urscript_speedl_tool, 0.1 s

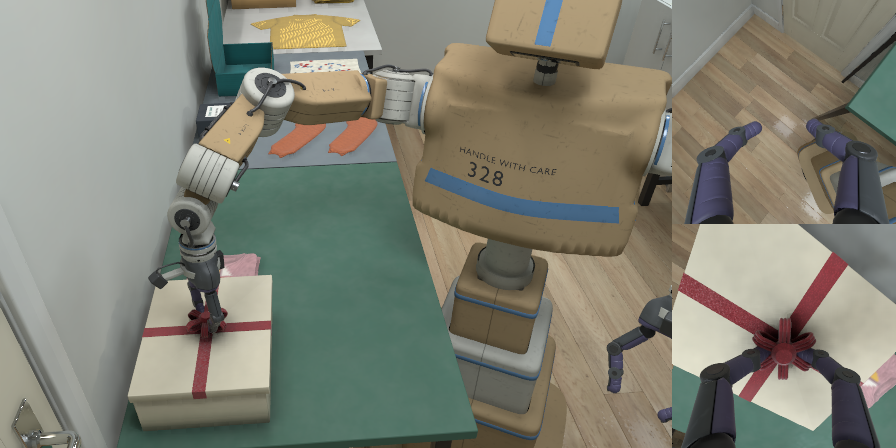R -242 764 735, -5 100 -4, -56 1 83, 29, tips 0 -23 145, 0 22 146. L 414 684 499, -34 86 -37, -72 1 70, 52, tips 0 34 146, 0 -34 146. Base. Camera 1694, -1 60 80, 100 1 0

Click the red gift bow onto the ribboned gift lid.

speedl(in_tool([-0.003, -0.003, 0.010, 0.00, 0.00, 0.00]), a=5) # right
rq_move(228) # right
set_thumb([0.000, 0.011, -0.010]) # right
set_index([0.000, 0.000, 0.000]) # right
speedl(in_tool([0.000, 0.000, 0.000, 0.00, 0.00, 0.00]), a=5) # left
rq_move(149) # left
set_thumb([0.000, 0.000, 0.000]) # left
set_index([0.000, 0.000, 0.000]) # left
set_base([0.000, 0.000, 0.00])
